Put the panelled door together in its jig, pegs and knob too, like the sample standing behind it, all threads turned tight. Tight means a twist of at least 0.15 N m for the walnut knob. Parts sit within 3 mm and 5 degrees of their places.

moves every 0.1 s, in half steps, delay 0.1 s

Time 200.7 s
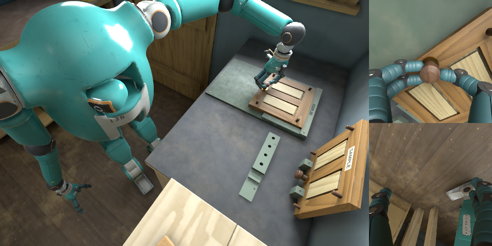C556 R348776302520597487487516598126t500425646i512574647m488574647e358650328 L590640395500600500598500518021t500520628i512482630m488483630e539575450

L500500500499610499500e499490501
L500500500501570499500
hold
hold
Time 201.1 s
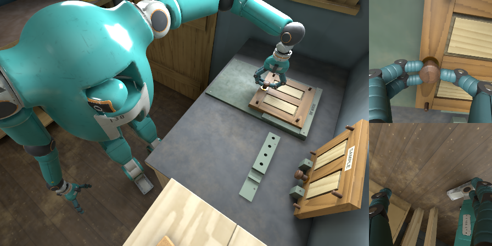C556 R348776302520597487486516598126t500425646i512574647m488574647e358650327 L590640395501600500585499447021t500520629i512482630m488483630e539574450

hold
L499500501500498500500t500487494i500511495m500510495
L499498501500496500500t500496498i500504498m500504498
Lt500501500i500499500m500499500
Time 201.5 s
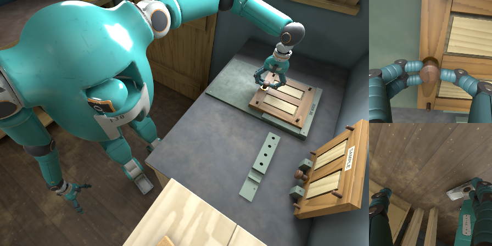C556 R348776302520597487487516598126t500425646i512574647m488574647e358650327 L590639395501600500586499448022t500521629i512482630m488482630e539574450

L500496500t500502500i500498500m500498500
Lt500503500i500497500m500497500
L500498500500492500500t500504500i500496500m500496500
L500500500500452500500t500504500i500495500m500495500
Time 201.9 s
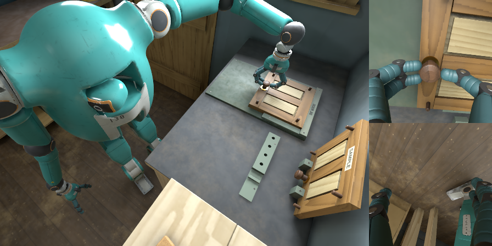C556 R348776302520597487487516598126t500425646i512574647m488574647e358650327 L590639395501600500587499451029t500524629i512478631m488479630e539574450

L500500500500410500500t500502500
L500500500500392500500i500498500
L500500500500388500500
L500500500500386500500
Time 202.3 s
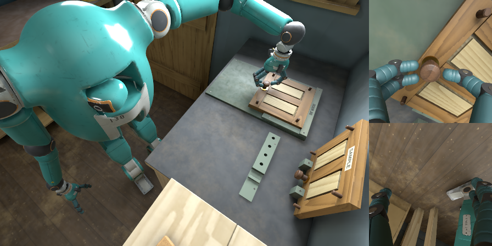C556 R348776302520597487487516598126t500425646i512574647m488574647e358650327 L590639395501600500599499512034t500527629i512475631m488475631e539574450

L500500500500386500500
L499500501500386500500
L500500503500388500500
L500500500500388500500
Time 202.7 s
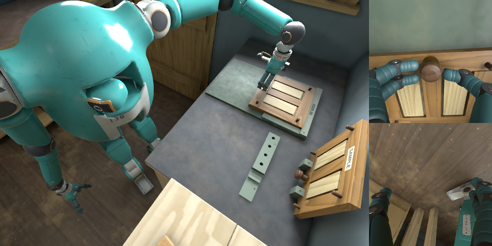C556 R348776302520597487487516598126t500425646i512574647m488574647e358650327 L590639395501600500556499583034t500527629i512475631m488475631e539574450

L500500500499386501500
L500500500499386501500e500492500
L500500500500388500500
L500500500500388500500
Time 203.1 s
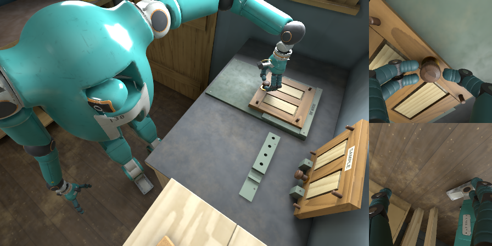C556 R348776302520597487487516598126t500425646i512574647m488574647e358650327 L590639395500600499475501597034t500527629i512475631m488475631e539574450

L499502501500388500500
L500500500500386500500
L500500500500386500500
L500500500500386500500
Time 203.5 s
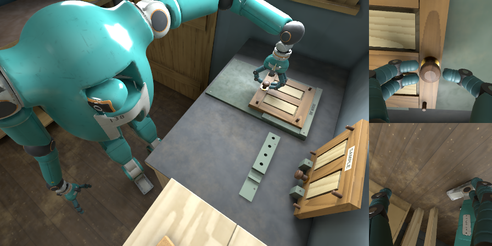C556 R348776302520597487487516598126t500425646i512574647m488574647e358650327 L590639395501600499411501546034t500527629i512475631m488475631e539573450

L500500500500388500500
L499498499500388500500
L499500499499386501500
L500500500499386501500
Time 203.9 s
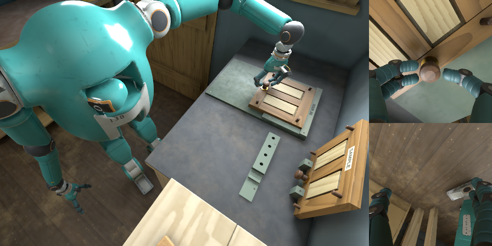C556 R348776302520597487487516598126t500425646i512574647m488574647e358650327 L590639395501600499407501464034t500527629i512475631m488475631e539573450

L500500500501388501500
L500500500501388501500e503494497
L501500499500386500500
L501500499500386500500
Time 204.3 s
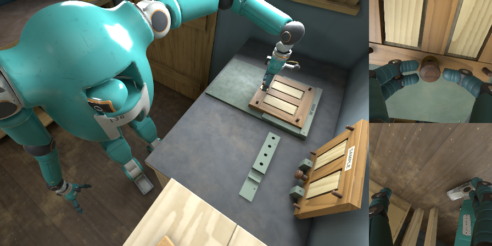C556 R348776302520597487487515598126t500425646i512574647m488574647e358650327 L590639395501600500465500406034t500527629i512475631m488475631e539573450

L500498500500394500500
L500500500500434500500
hold
hold
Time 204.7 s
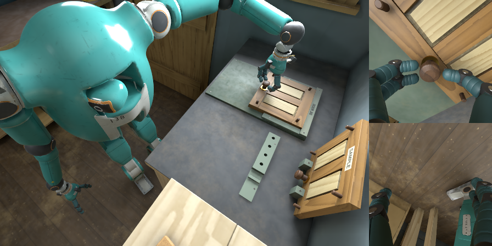C556 R348776302520597487487516598126t500425646i512574647m488574647e358650328 L590639395501600500525499403034t500527629i512475631m488475631e539573450

L500500500500500500500
hold
Lt500495501i500504500m500504500
L500502500500502500500t500494501i500505500m500505500
L500502503500504500500i500505500m500505500
L500502503500506500500t500497500i500505500m500505500
L501502501500510500500t500502500i500505500m500505500
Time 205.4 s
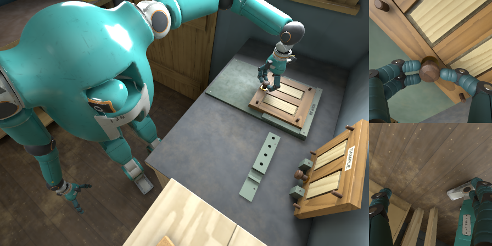C556 R348776302520597487487516598126t500425646i512574647m488574647e358650328 L590639395501600500524499403026t500522630i512479631m488479631e539573450

L500502500500530500500t500499498i500503499m500502499
L500502500500556500500t500492495i500507496m500506497
L500504497500580500500t500484491i500511493m500510494
L500504497500598500500t500483491i500512493m500511494
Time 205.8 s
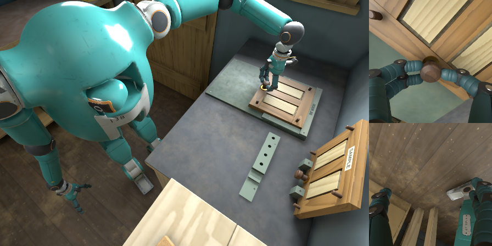C556 R348776302520597487487516598126t500425646i512574647m488574647e358650328 L590639395501600500501500400023t500522629i512482631m488482630e539573450

L501502499500606500500t500483491i500514493m500513494
L500502500500608500500t500484492m500513495
L500502500499606499500
L500502500500606500500
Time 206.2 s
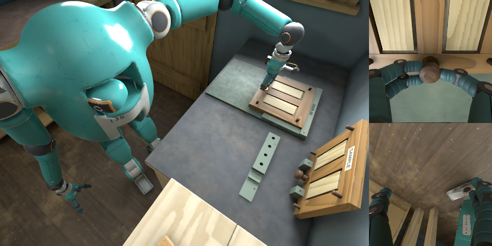C556 R348776302520597487487516598126t500425646i512574647m488574647e358650328 L590640395501600500425501434021t500520628i512482630m488483629e539574450

L501502499500606500500
L501502499500608500500
L500502500500608500500
L500502500500608500500
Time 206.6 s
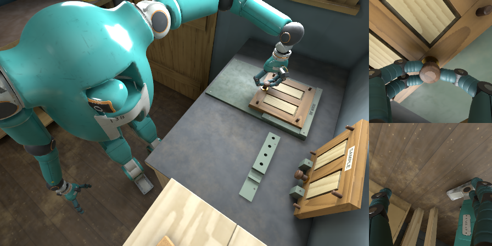C556 R348776302520597487487516598126t500425646i512574647m488574647e358650328 L590640395501600500400501498021t500520628i512482630m488483629e539574450

L501502499500606500500
L501502499500606500500
L499502499500608500500e501496499
L499502499500600500500
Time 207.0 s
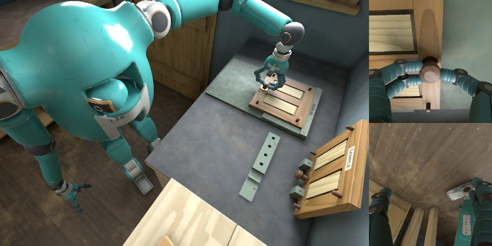C556 R348776302520597487487516598126t500425646i512574647m488574647e358650328 L590640395501600500436501577021t500520628i512482630m488483629e539574450

L500502500500562500500
L500502500500522500500
hold
hold
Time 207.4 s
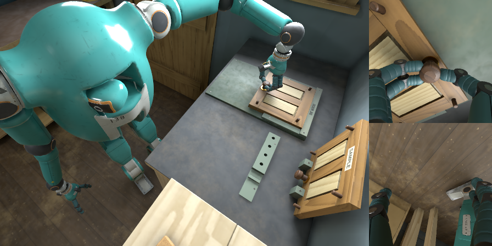C556 R348776302520597487487516598126t500425646i512574647m488574647e358650328 L590640395501600499470501595021t500520628i512482630m488483630e539574450

L500502500501534501500
L500502500500570500500
L500502500500582500500
L500502500500584500500
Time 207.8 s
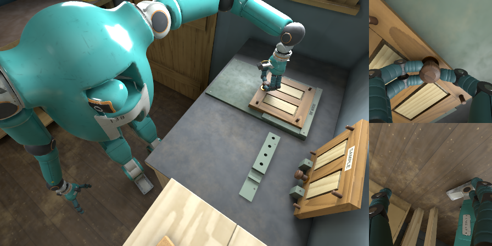C556 R348776302520597487487516598126t500425646i512574647m488574647e358650328 L590640395500600500494500600021t500520628i512482630m488483630e539574450

L500502500500584500500
L500502500500578500500
L500502500500548500500
L500502500500518500500
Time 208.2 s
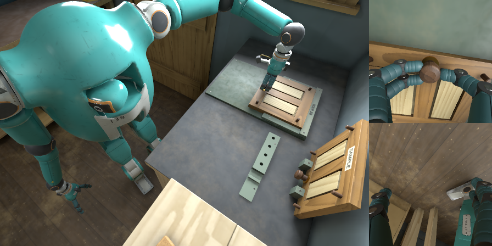C556 R348776302520597487487516598126t500425646i512574647m488574647e358650328 L590640395501600500553500585021t500520628i512482630m488483630e539575450

hold
hold
L500502500500534500500
L500502500500568500500
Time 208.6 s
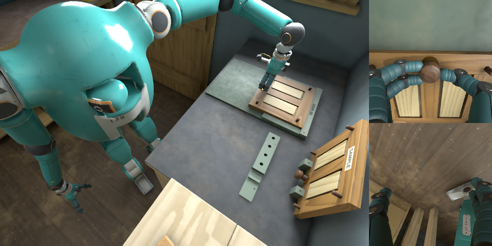C556 R348776302520597487487516598126t500425646i512574647m488574647e358650328 L590640395501600500560500580021t500520628i512482630m488483630e539575450

L500502500500582500500
L500502500500584500500
L501502501500584500500
L500502503500580500500
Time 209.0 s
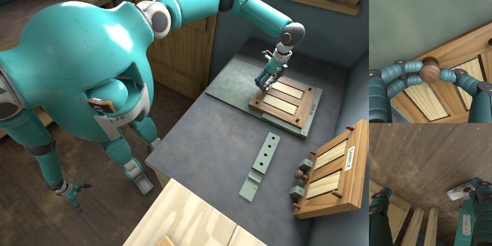C556 R348776302520597487487516598126t500425646i512574647m488574647e358650328 L590640395500600500596500529021t500520628i512482630m488483630e539575450

L500502503500550500500
hold
hold
hold
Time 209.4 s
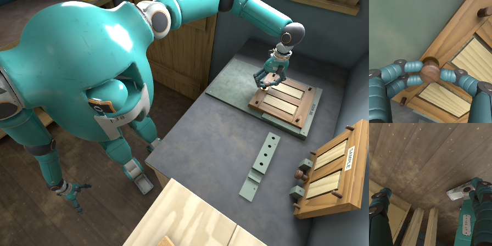C556 R348776302520597487487516598126t500425646i512574647m488574647e358650328 L590640395500600500600500500021t500520628i512482630m488483630e539575450

L500502500500518500500
L500502500500536500500
L500502500500542500500e500492500
L501502501500540500500
